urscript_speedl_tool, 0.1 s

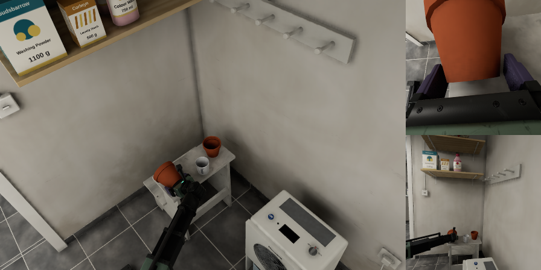R -248 1336 907, -59 53 61, 71 0 70, 94. Base. Camera 1878, -7 74 67, 100 9 0

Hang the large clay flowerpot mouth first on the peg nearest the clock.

speedl(in_tool([0.000, 0.000, 0.000, 0.00, 0.00, 0.00]), a=5)
rq_move(109)
set_base([0.000, 0.000, 0.00])
